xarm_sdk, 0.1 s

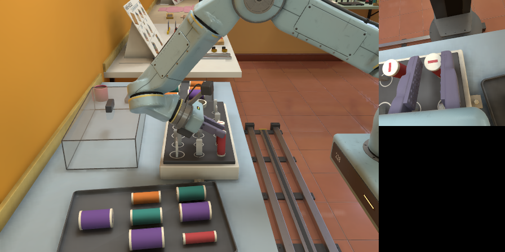R 484 -36 118, -88 0 -47, -1 100 2, 25. Base. Camera 547 761 514, 1 -90 -43, -100 -1 0
arm.set_servo_cartesian([484.2, -35.5, 118.0, 177.9, -61.9, -177.5])
arm.set_gripper_position(289)
base.move(0.0, 0.0, 0.0)

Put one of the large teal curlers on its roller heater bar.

arm.set_servo_cartesian([493.7, -19.4, 136.6, 178.2, -58.4, -177.2])
